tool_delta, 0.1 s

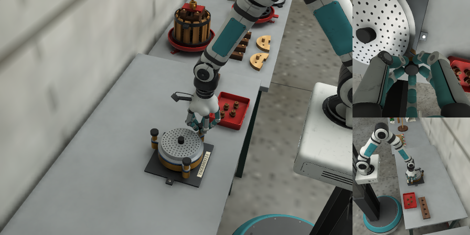R 104 900 896, 0 100 0, 88 0 47, 29, tips 0 -21 145, 20 -10 146, 16 17 146, -11 19 147, -20 -8 146. Base. Camera 1010, 1 69 72, 100 -2 0

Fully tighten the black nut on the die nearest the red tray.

R500500499500500500514t500491500i509499499m503508499r493507499l491497499
